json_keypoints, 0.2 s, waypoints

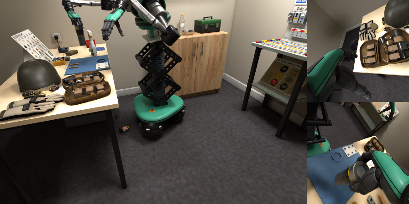R 587 -113 1015, 1 1 -100, -48 88 0, 53, tips 15 14 124, 24 82 125, 6 82 125, -10 42 56, -22 42 51. L 347 478 1031, 0 1 -100, -85 -53 -1, 96, tips 15 12 123, 21 -106 124, 4 -106 125, -12 -107 122, -28 -104 102. Base. Camera 388 1541 1207, -19 -84 -51, -97 25 -5
{"right": {"points": [585.7, -114.4, 1135.0, 604.3, -144.9, 1014.9, 569.3, -81.2, 1015.2], "thumb": [15.2, 14.3, 124.4], "index": [23.7, 81.6, 125.3], "middle": [6.1, 82.3, 125.1], "ring": [-10.2, 41.8, 56.4], "little": [-21.8, 41.7, 51.4]}, "left": {"points": [346.8, 477.1, 1151.4, 297.8, 447.7, 1031.0, 396.2, 509.1, 1031.9], "thumb": [15.1, 12.0, 123.1], "index": [21.1, -105.7, 124.2], "middle": [4.0, -106.2, 125.3], "ring": [-12.5, -106.9, 121.5], "little": [-28.1, -104.4, 102.2]}, "base": [0.0, 0.0, 0.000]}

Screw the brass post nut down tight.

{"right": {"points": [539.9, -76.3, 1140.3, 562.4, -94.8, 1020.3, 518.2, -57.4, 1020.2], "thumb": [16.1, 31.5, 121.6], "index": [22.8, 73.1, 124.6], "middle": [6.1, 72.9, 123.3], "ring": [-10.6, 41.6, 56.7], "little": [-21.3, 41.3, 51.7]}, "left": {"points": [345.8, 476.8, 1151.7, 296.8, 447.3, 1031.3, 395.3, 508.7, 1032.1]}, "base": [0.1, 0.0, 0.000]}
